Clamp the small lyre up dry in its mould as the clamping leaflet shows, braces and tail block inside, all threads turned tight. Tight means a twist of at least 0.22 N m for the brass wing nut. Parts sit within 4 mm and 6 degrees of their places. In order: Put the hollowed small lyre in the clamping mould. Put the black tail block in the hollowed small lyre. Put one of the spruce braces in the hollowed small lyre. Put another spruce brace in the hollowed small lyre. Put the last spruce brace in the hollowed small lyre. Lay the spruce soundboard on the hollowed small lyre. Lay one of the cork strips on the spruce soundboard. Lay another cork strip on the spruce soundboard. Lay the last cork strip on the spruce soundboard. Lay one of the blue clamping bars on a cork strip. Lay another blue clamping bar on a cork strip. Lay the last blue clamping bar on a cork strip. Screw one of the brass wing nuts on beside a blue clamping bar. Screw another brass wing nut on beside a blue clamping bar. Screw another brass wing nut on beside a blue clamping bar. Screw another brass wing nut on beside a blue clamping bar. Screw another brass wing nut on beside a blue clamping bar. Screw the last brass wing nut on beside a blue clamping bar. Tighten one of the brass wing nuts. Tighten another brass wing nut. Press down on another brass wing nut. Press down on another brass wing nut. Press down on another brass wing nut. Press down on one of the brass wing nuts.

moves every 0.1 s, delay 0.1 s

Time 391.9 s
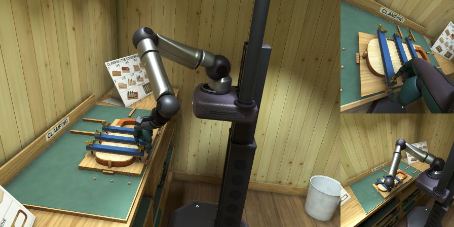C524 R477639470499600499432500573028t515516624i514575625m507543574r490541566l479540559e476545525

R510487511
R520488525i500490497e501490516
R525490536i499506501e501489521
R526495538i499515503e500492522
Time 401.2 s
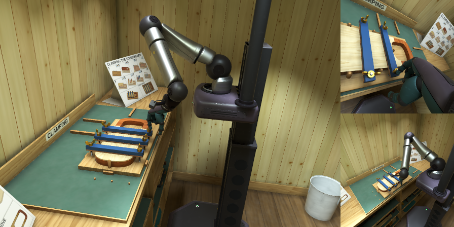C524 R487638507501600501434500575033t515516624i517584626m507543574r490541566l479540559e479535553

R447493513i499498500e511492534
R437495515i498493500e510496534
R431497517i499492500e508499530
R430498517i499495500e506501525
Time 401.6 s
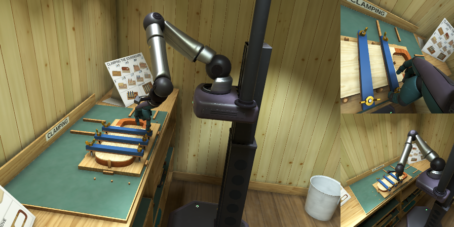C524 R469636511502600501434501575030t515516624i515580626m507543574r490541566l479540559e483533563

R430499517e504504520
R434499515e502506515
R441499514e500507510
R451499512e498507507
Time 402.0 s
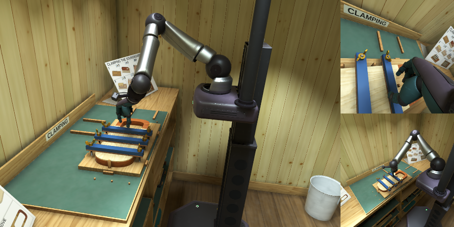C524 R448636516502600501434501575029t515516624i515578626m507543574r490541566l479540559e484534568

R460500510e497507504
R473500507
hold
R495500502
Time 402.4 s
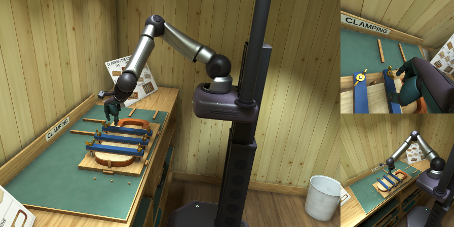C524 R437636519502600501433501575029t515516624i515578626m507543574r490541566l479540559e483536569

hold
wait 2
R502501502
R502502503500501501500
R503504505499501501500
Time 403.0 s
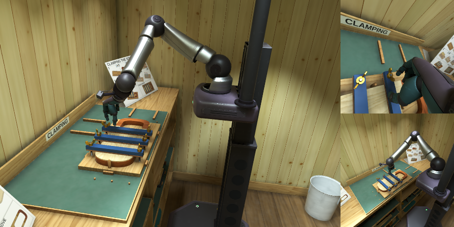C524 R437636519501600501434500575029t515516624i515578626m507543574r490541566l479540559e483536569

R503505505
R504506503499501501500
R504506501
R505506499
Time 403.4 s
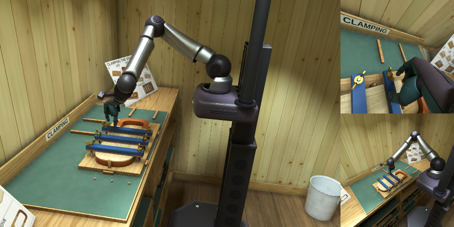C524 R438638520500600500434500575029t515516624i515578626m507543574r490541566l479540559e483537570

R505504498
R506503496
R506501495
R506500494
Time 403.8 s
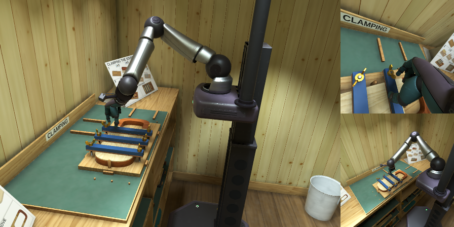C524 R439640520500600500435500576029t515516624i515578626m507543574r490541566l479540559e482537569

R506500494
R505499494
R504499494
R502499493
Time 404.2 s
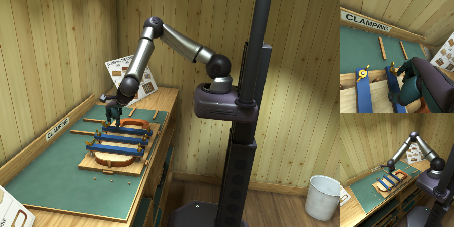C524 R440640517500600500435500576030t515516624i515578626m507543574r490541566l479540559e482538567

R501499492
R500499491i501497499e496506494
R500499491i502495499
R498499490i502492499
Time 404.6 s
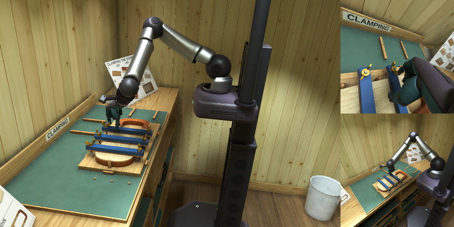C524 R440640516500600500435500576032t515516624i513583625m507543574r490541566l479540559e481539566

R497499490i503490500
R495499489i504488500
R493499488i504486500
R492499488i505484499
